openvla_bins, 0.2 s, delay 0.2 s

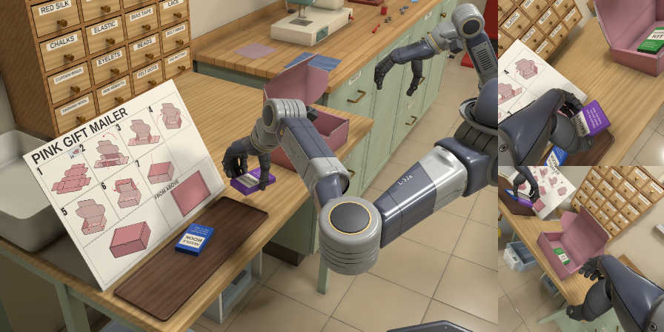R 392 -210 1380, -17 81 56, -97 -25 6, 66, tips 15 6 125, 21 87 126, 4 87 125, -12 88 122, -27 90 109. L 7 27 1172, 0 84 54, 62 42 -66, 53, tips 15 -12 124, 21 -80 125, 4 -80 125, -13 -79 121, -28 -76 109. Base. Camera 1554, 0 -84 -54

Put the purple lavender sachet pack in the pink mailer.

128 128 128 128 128 128 176 128 128 128 128 128 128 128 128 128 128 128 128 128 128 128 151 109 151 127 116 121 100 128 128 128 128 128 128 128 128 128 128 128 128 128 128 128 128 128 128
